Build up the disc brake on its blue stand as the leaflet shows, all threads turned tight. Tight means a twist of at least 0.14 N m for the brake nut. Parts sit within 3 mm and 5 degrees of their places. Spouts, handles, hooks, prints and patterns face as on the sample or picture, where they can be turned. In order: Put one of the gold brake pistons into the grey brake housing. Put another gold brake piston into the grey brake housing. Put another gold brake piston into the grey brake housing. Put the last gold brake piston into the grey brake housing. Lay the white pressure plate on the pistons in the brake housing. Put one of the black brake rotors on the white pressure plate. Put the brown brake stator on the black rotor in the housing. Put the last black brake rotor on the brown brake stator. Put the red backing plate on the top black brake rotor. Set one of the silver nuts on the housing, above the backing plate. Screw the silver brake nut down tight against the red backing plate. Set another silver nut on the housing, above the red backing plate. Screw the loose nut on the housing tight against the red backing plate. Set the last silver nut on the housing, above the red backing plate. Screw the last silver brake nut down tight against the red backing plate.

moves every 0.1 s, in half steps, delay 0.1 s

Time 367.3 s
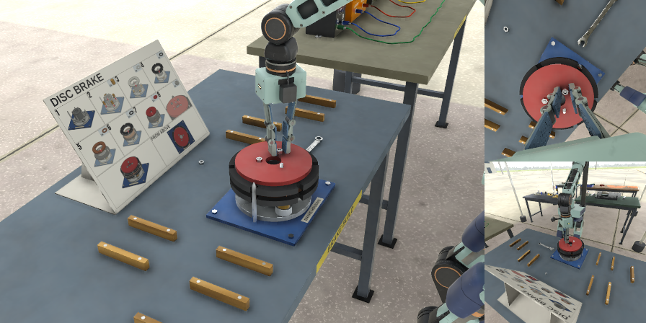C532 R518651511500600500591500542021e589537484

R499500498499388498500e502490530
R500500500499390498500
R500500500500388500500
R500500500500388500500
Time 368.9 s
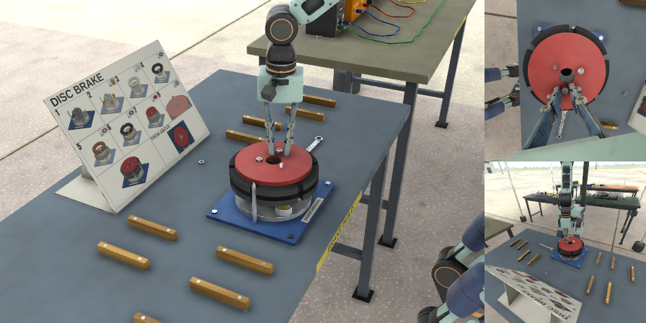C532 R518650511500600500401500511019e591532505

hold
hold
R500500500500508500500
R500500500500546500500
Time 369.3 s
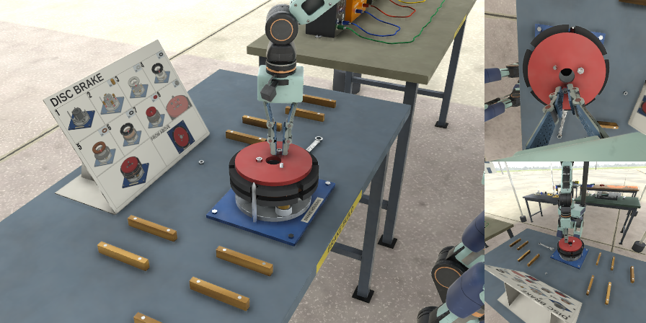C532 R518650511500600500401500512013e591532505

R500500500500588500500
R500500500500606500500e495502463
R498500501500610500500
R499500503500612500500
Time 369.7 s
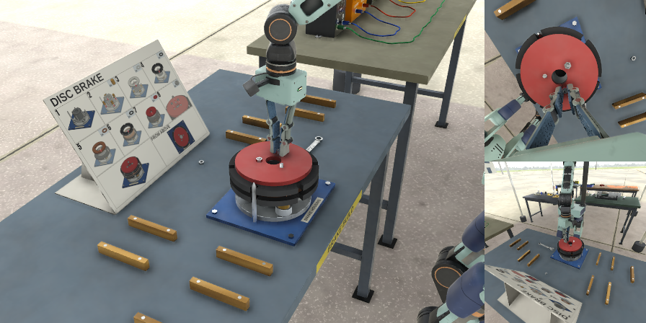C532 R518651511500600500428500569013e591532501

R499500503500612500500
R499498503500612500500
R499498503500610500500
R499498503500612500500e495510463
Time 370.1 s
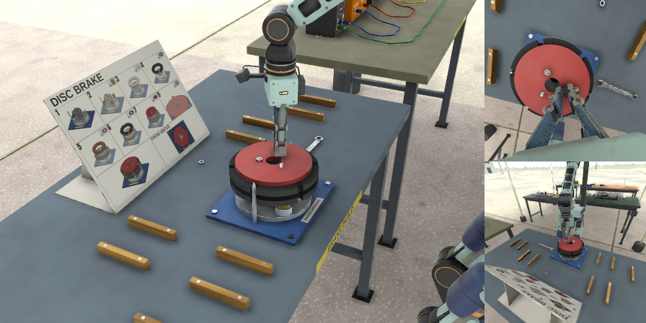C532 R518651511501600499503501600013e590534494

R499498503503612501500
R497498503503612501500
R498498505500612500500
R498498505500612500500
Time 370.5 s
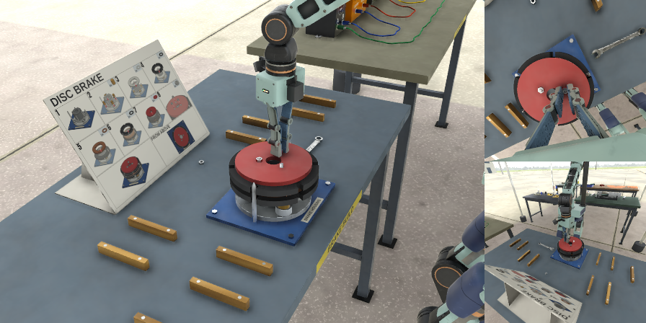C532 R518651511501600499583500556013e589536485

R500498504503612501500
R500498504503610501500e496516460
R500498506501612502500
R500498506501612502500
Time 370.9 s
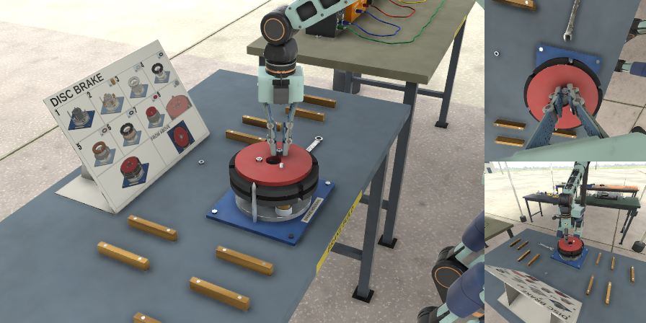C532 R518651511500600499599500487013e588539479

R500498506502612499500
R500498506502612499500
R500498506502604499500e494526466
R500498506502564499500
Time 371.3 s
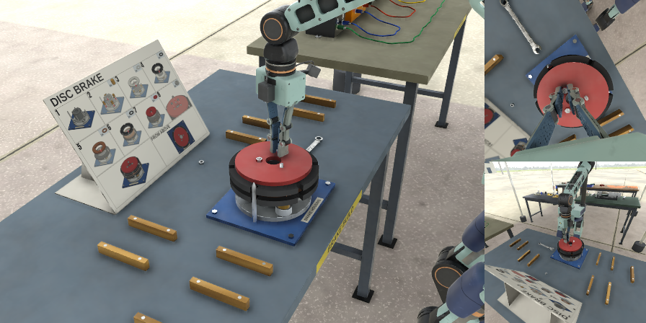C532 R518651511500600499556499417013e587543473

R500498504503514501508
R502498506503458501500
R502498504502412499500
R500500500499390498500
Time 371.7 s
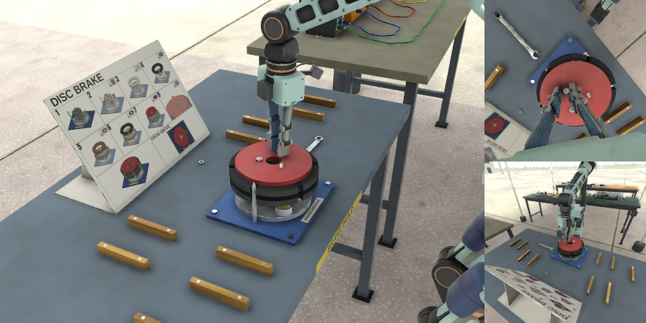C532 R518650511500600500567500426021e587543473

R500502500499386498500e504482531
R502500499500388500500
R501500497500388500500
R500500500500390500500
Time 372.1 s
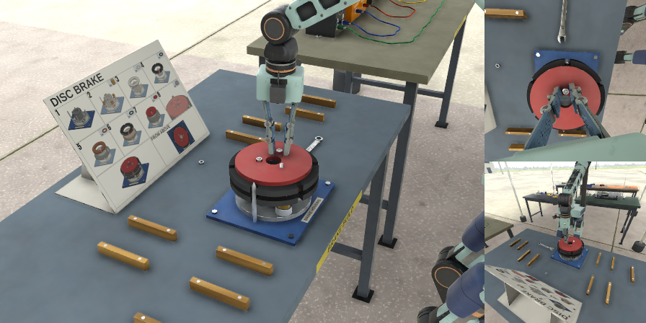C532 R518651511500600500600500491021e588540478

R498500501500390500500
R500500500502388499500
R500498500500390500500e503490527
R502500499499388498500
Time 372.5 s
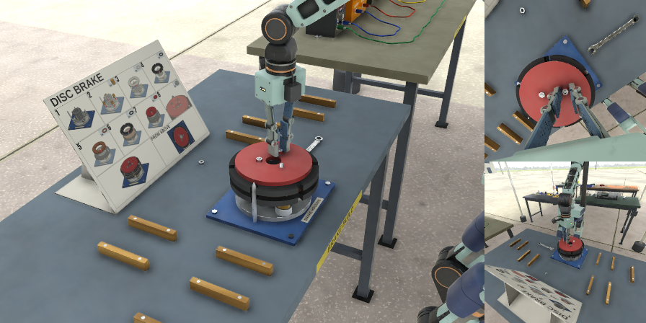C532 R518651511500600500573500568021e589536486

R500500500499388498500
R500500500500390500500
R500500500500390500500
R499500498500390500500
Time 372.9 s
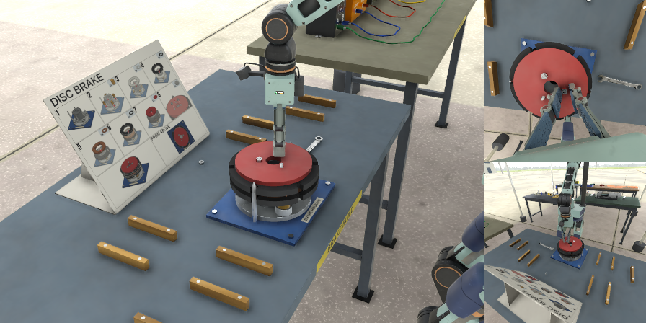C532 R518651511500600500488500599021e590534494

R500500500500390500500
R502500499500388500500e505496526
R502500499500388500500
R500500500500388500500
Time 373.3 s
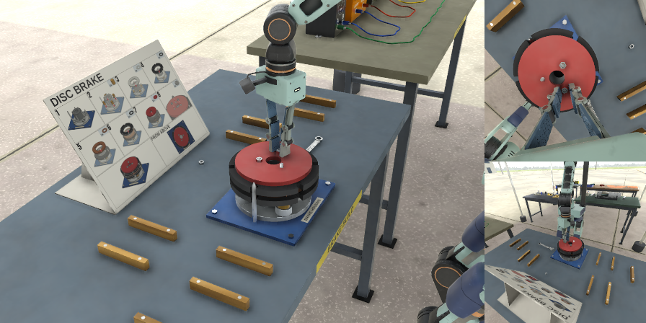C532 R518650511500600500425500566021e591533499

R498500501500396500500
R498500501500436500500
hold
hold
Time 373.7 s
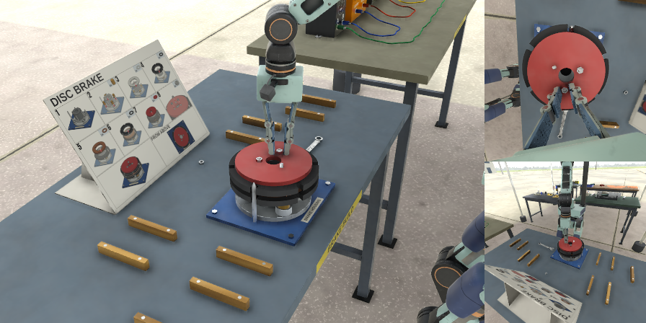C532 R518650511500600500401500511021e591532505

R502500499500500500500
hold
R500500500500500500489
hold
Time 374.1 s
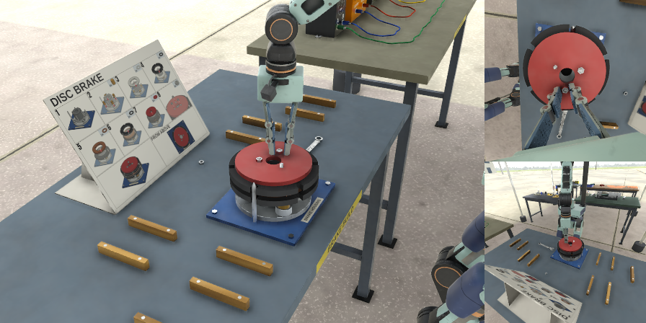C532 R518650511500600500401500511021e591532505

R500500500
hold
R500500500500508500500
R500500500500546500500
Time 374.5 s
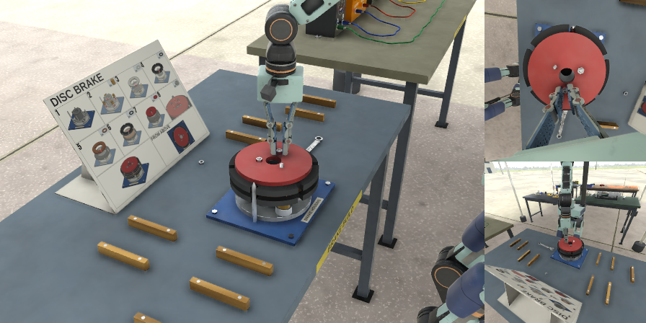C532 R518650511500600500401500512013e591532505

R500500500500588500500
R500500500500608500500
R498500501500610500500e495502463
R498500501500612500500
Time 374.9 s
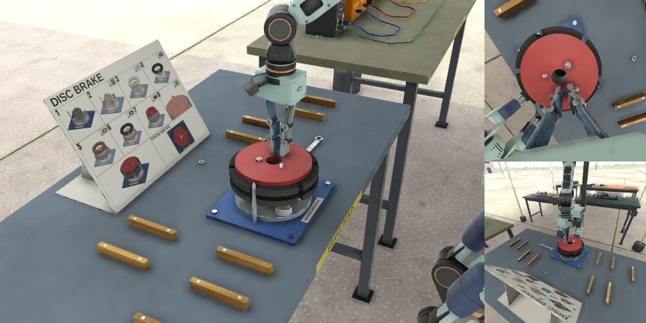C532 R518651511500600500428500569013e591533501

R498498501500612500500
R498498501500612500500
R497498503501612502500
R497498503501610502500
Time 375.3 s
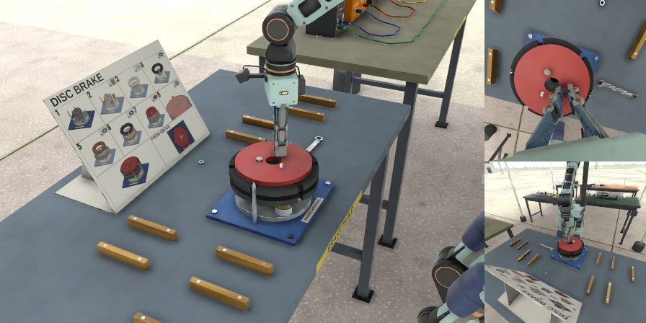C532 R518651511501600499503501600013e590534494

R497498503500612500500e494512461
R497498503500612500500
R498498505503612501500
R498498505503612501500
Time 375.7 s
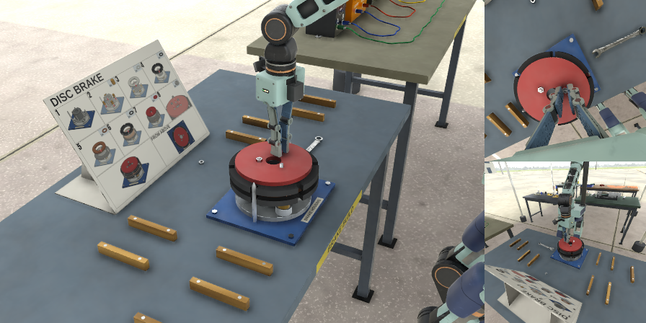C532 R518651511500600499577500564013e589536486

R498498505503610501500
R499498507500610500500
R499498507500612500500e495520463
R500498506503612501500
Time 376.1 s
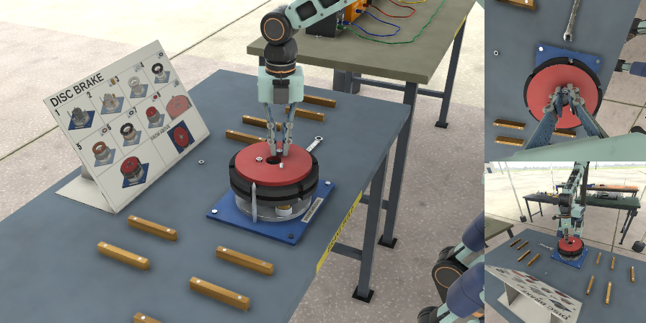C532 R518651510500600498599500487013e588539480

R500498506503612501500
R500498506502612499500
R500498506502604499500
R500498506502566499500
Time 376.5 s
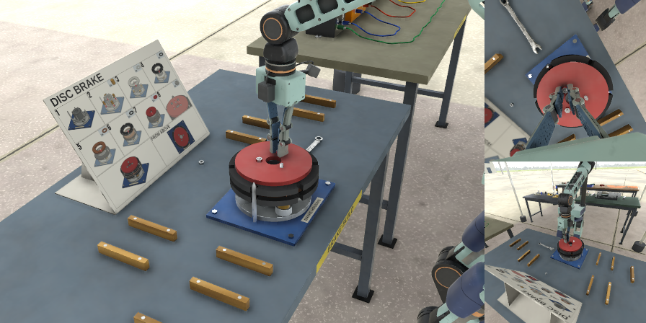C532 R518651511500600499557499418013e587543472

R502498506502516499508
R502498506502456499500
R502500504502410499500e506484519
R500500500500392500500
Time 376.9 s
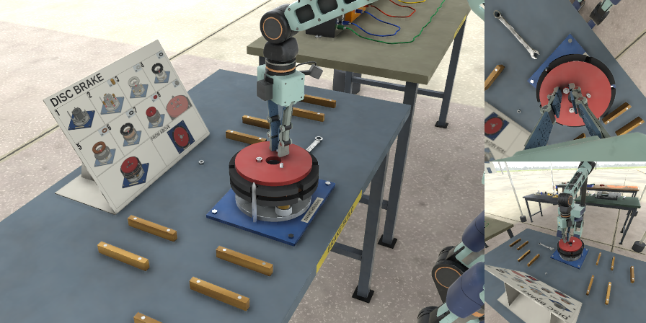C532 R518651512500600500568500427021e587543473

R501500497500388500500
R502500499500388500500
R500500500500390500500
R500500500500388500500e504486529
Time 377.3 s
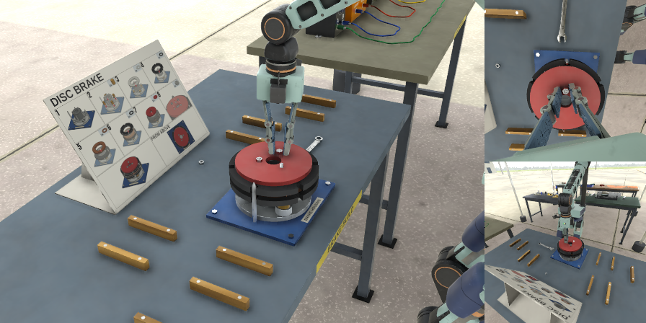C532 R518651511500600500600500491021e588539478

R500500500500388500500
R502500499501388497500
R501500502502390499500
R500500500500390500500
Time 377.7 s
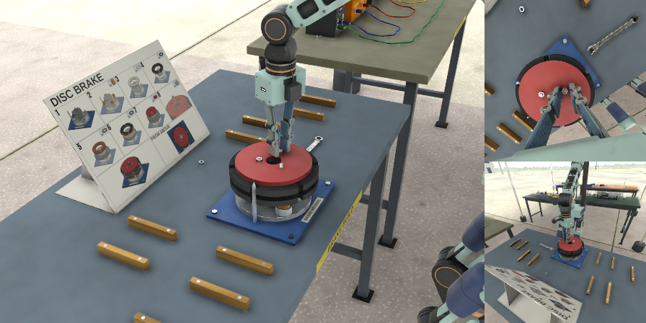C532 R518650511500600500573500568021e589536485

R500500500500388500500
R498500501500388500500
R500500500499390498500e503494527
R500498500499390498500
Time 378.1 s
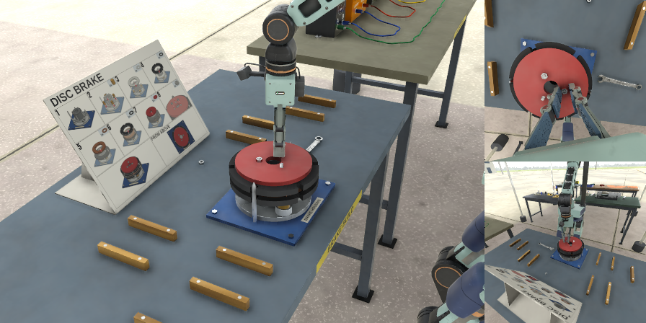C532 R518651511500600500488500599021e590534494

R501500497500388500500
R500500500500388500500
R500500500500390500500
R500500500500390500500
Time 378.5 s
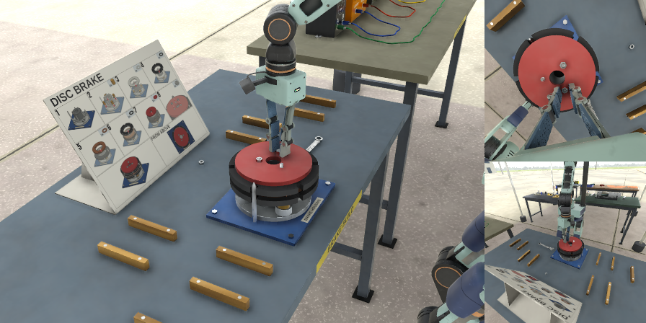C532 R518650511500600500425500566021e591533499

R500500500500396500500
R500500500500436500500
R500500500500476500500
Re500500494
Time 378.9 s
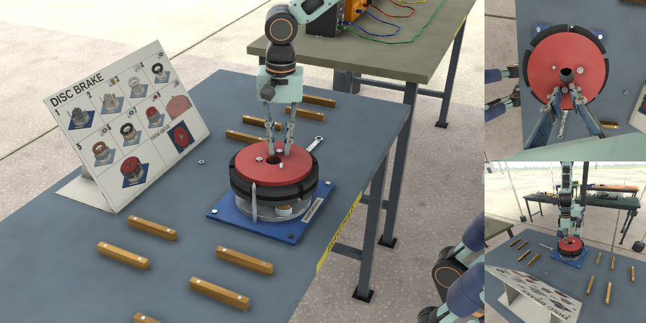C532 R518650511500600500401500511021e591532506

hold
hold
R500500500500502500489
hold
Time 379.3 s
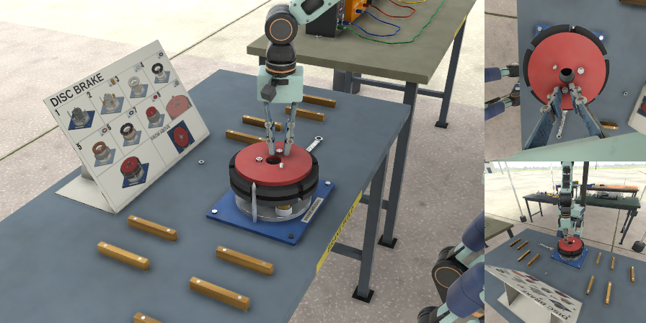C532 R518650511500600500401500511021e591532505

hold
hold
R500500500500508500500
R500500500500546500500
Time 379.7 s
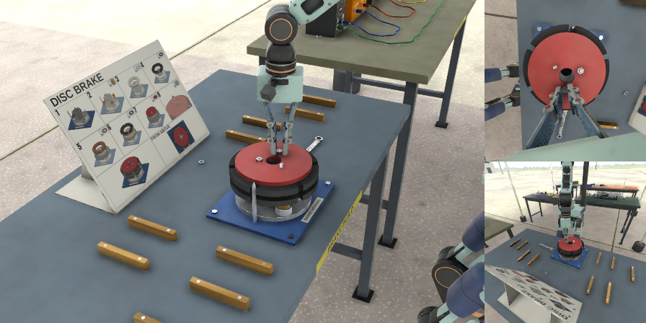C532 R518650511500600500401500512013e591532505

R500500500500588500500
R500500500500606500500
R498500501500610500500
R498500501500612500500
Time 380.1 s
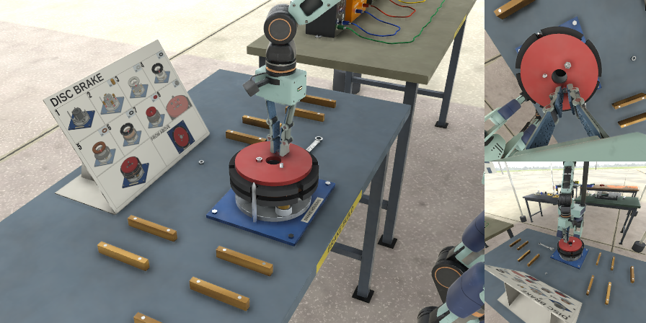C532 R518650511500600500428500569013e591532501

R498500501500612500500e495506463
R498500501500612500500
R497500503501612502500
R497500503503610501500
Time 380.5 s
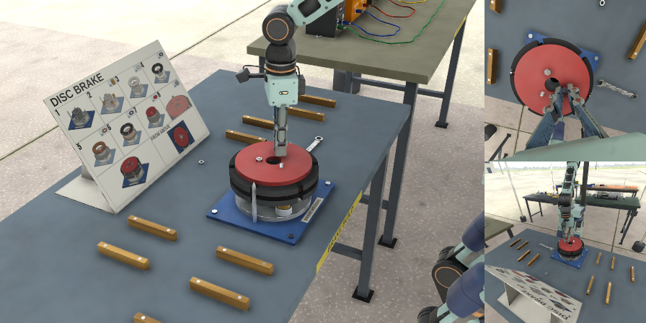C532 R518651511501600499504501600013e590534493

R497500503502610499500
R498500505500612500500
R498498505501612502500e497514462
R498498505503612501500
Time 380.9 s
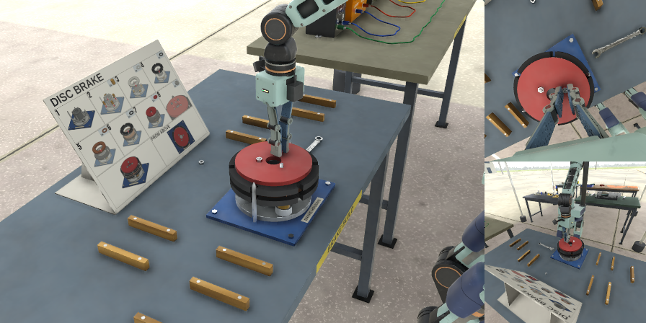C532 R518651511501600499576500565013e589536487

R498498505503612501500
R499498507503612501500
R499498507503610501500
R500498506503612501500
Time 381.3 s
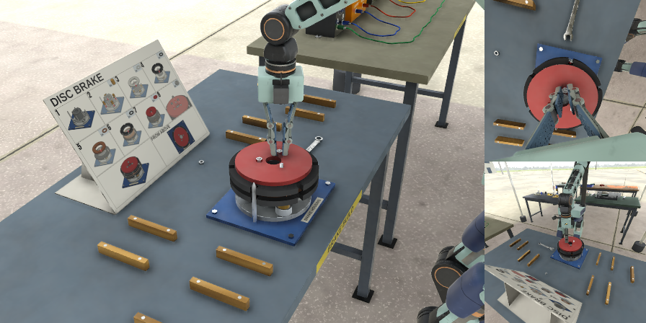C532 R518651510500600499599500487013e588539479

R500498506501612502500e494522461
R500498506500612500500
R500498506502604499500
R500498506502566499500
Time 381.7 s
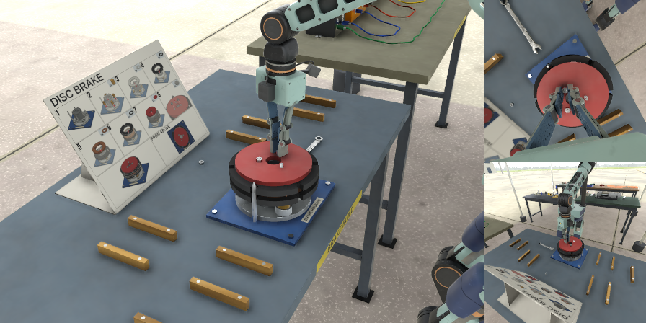C532 R518651511500600499557499418013e587543472

R502498506502516499510
R502498506502458499508
R502500504502412499500
R500500500500390500500
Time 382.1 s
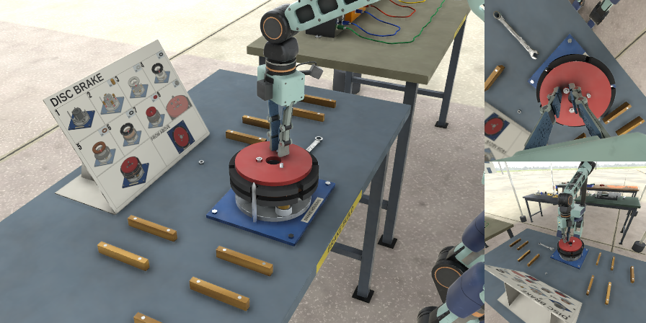C532 R518651511500600500560500420021e587544471

R499500498500386500500e505480528
R502500499500390500500
R500500500502390499500
R501500502502390499500
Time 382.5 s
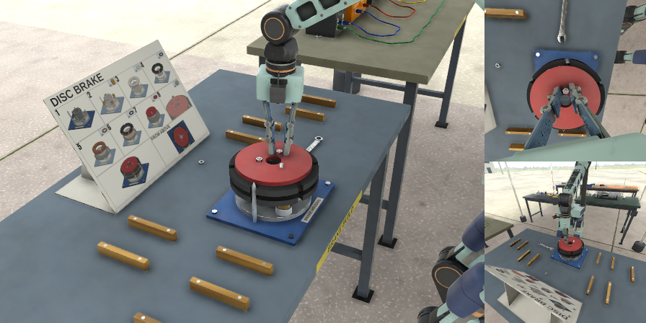C532 R518651511500600500600500491021e588540478

R500500500500388500500
R502500499499390498500
R500500500499388498500e504490529
R499500498500388500500
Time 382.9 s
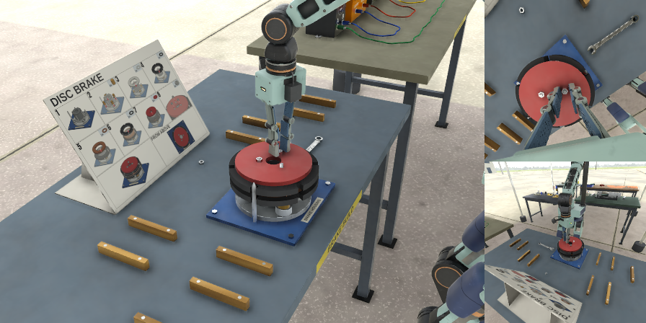C532 R518650511500600500573500568021e589536485

R499500498500388500500
R500498500500388500500
R501500502500388500500
R500500500500388500500
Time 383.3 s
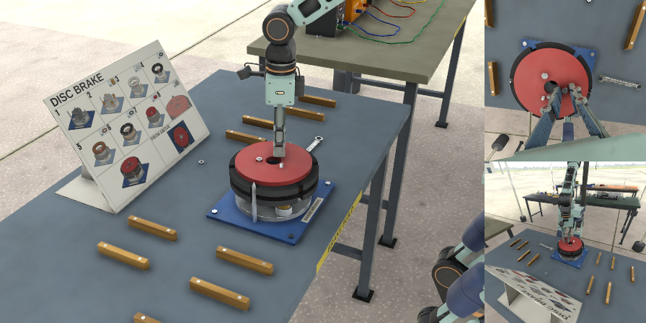C532 R518650511500600500487500599021e590533494

R500500500499390498500e503498527
R500500500499390498500
R500502500500390500500
R500500500501388502500
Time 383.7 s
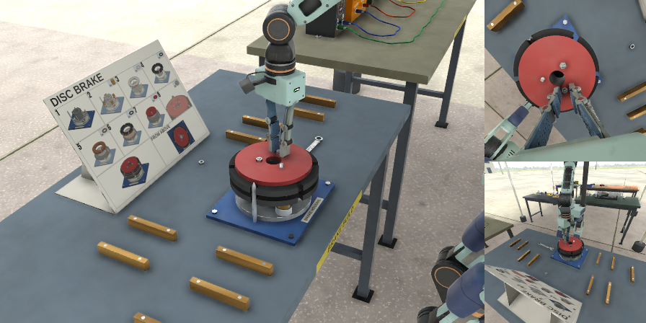C532 R518650511500600500424500565021e590533499

R500500500500398500500
R499498498500436500500
R500500500
hold
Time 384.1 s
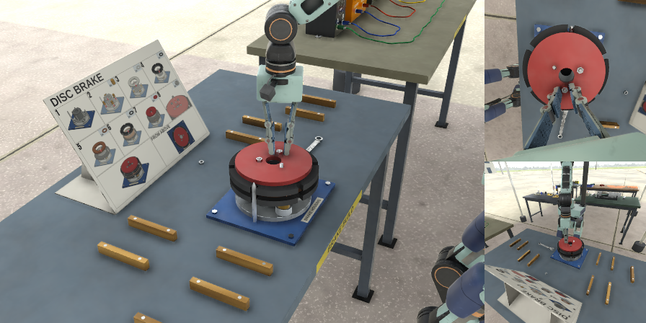C532 R518650511500600500401500511021e591532505

hold
R500500500500500500489
hold
hold
hold
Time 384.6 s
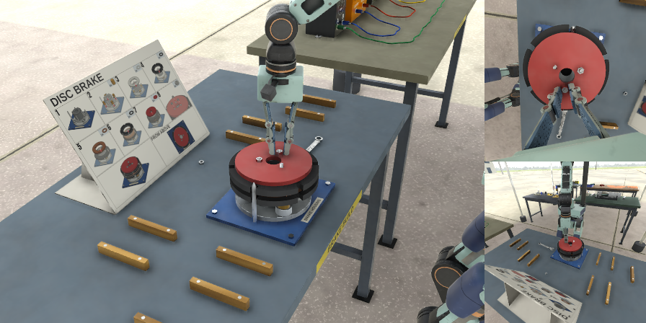C532 R518650511500600500401500511015e591532505

R500500500500508500500
R500500500500548500500
R500500500500588500500
R500500500500606500500e495504463
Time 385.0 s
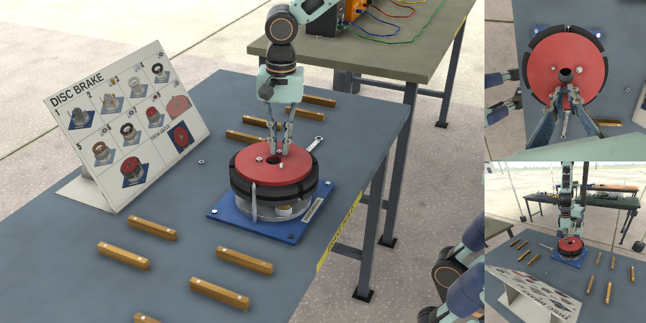C532 R518650511500600500403500526013e591532504

R498500501500612500500
R498500501500612500500
R498500501500612500500
R499500503500612500500
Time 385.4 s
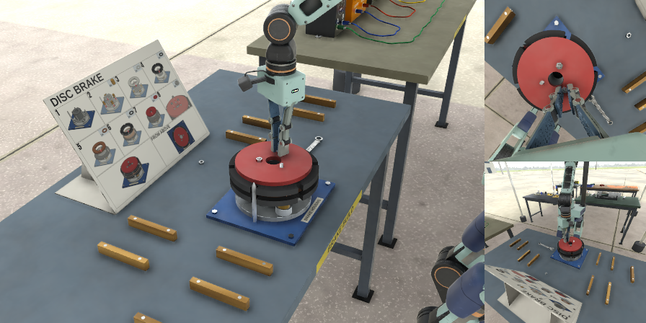C532 R518650511500600500453500588013e590533497

R499500503500612500500
R497500503502610499500e494510461
R497500503503610501500
R497500503503610501500
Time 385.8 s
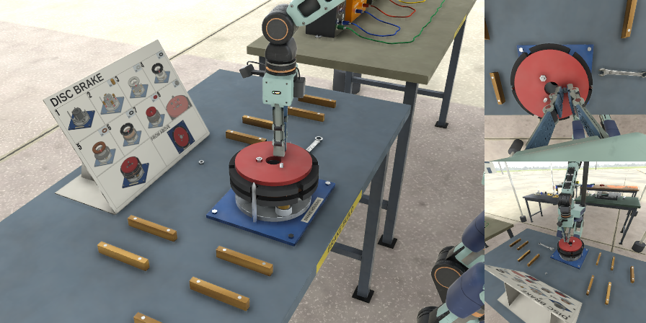C532 R518651511501600499544500590013e589535488

R498500505501612502500
R498500505501612502500
R498500505500610500500e495516463
R499498507502610499500
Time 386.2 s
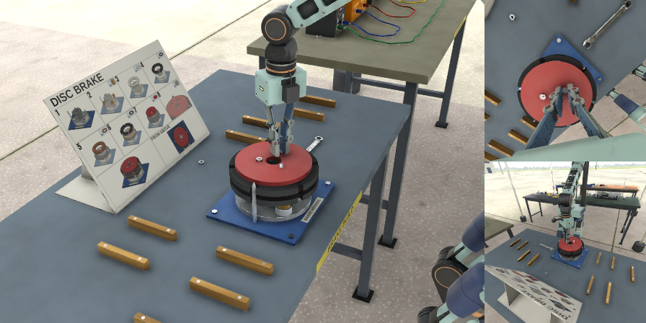C532 R518651511500600499596500528013e588538481

R499498507503612501500
R500498506503612501500
R500498506503612501500
R500498506502612499500
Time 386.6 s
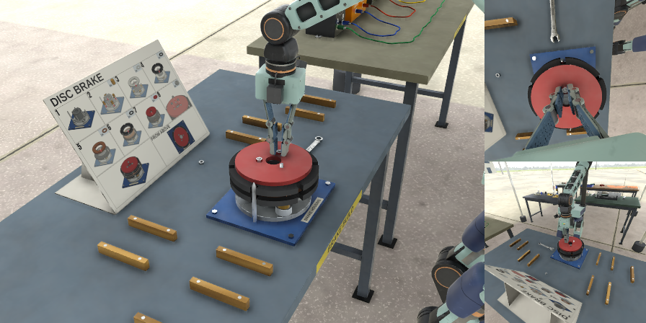C532 R518651511500600499590500457013e587541476

R500498506502604499500e494526466
R500498506502564499500
R502498506503516501510
R502498506503458501508
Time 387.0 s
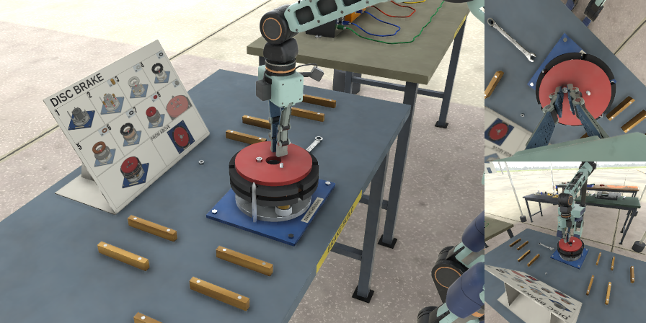C532 R518651511500600499541499409013e586545470

R502500504502412499500
R500502500499390498500
R500502500499388498500e504482529
R502500499500388500500
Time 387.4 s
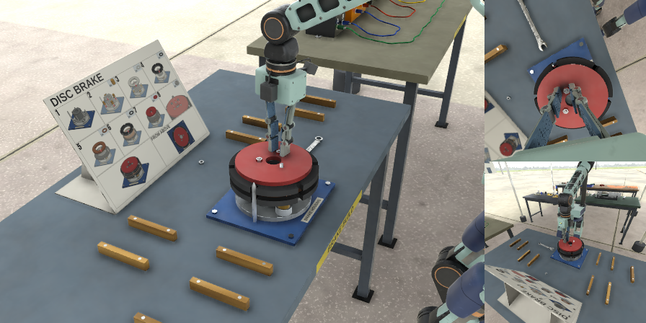C532 R518651511500600500582500442021e587542475

R499500498502388499500
R500498500502388499500
R500500500500388500500
R502500499499390498500
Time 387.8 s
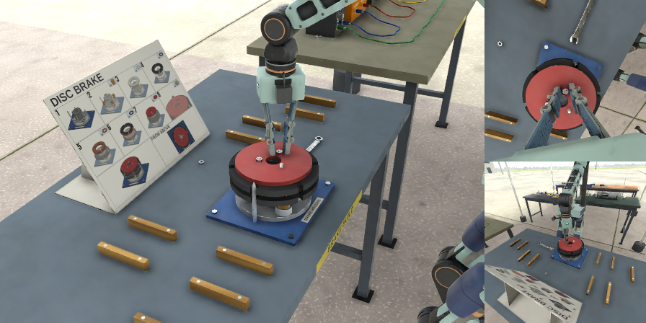C532 R518650511500600500595500533021e589537483

R500500500499390498500e504490529
R500500500500390500500
R500500500500388500500
R500498500500388500500
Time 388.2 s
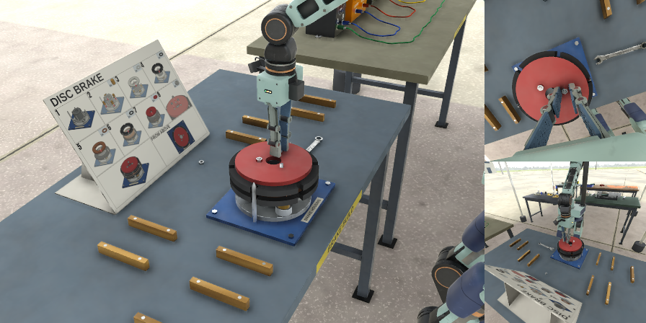C532 R518651511500600500549500587021e589535488

R500500500500388500500
R500500500500388500500
R500500500499390498500e503496527
R500500500499390498500
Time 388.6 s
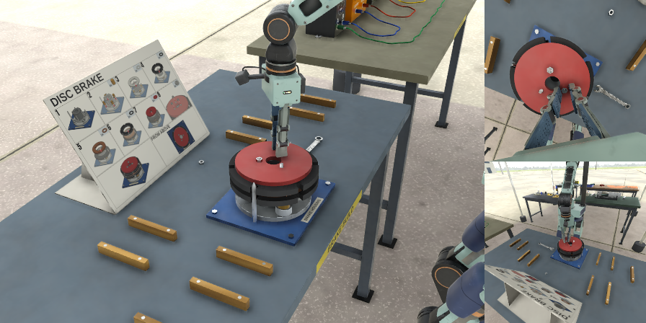C532 R518650511500600500467500595021e590533496

R499502498500388500500
R500500500500388500500
R500500500500396500500
R500498500500436500500
